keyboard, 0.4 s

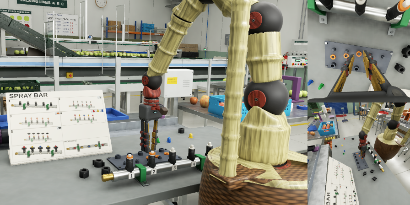R 0 416 1258, 0 100 0, -75 0 -66, 32. Base. Camera 1337, 1 18 98, 100 -4 0

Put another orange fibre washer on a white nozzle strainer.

> f3 w1
